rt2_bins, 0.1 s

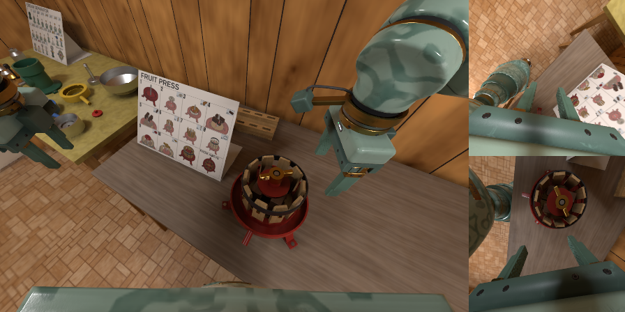R 322 -169 336, 0 1 -100, 100 -5 0, 80. L 361 369 321, 1 1 -100, 100 -1 1, 40. Base. Camera 126 1 629, 61 1 -80, 1 -100 0

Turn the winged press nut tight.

1 128 128 128 128 128 128 69 128 128 128 128 128 128 163 128 128 128
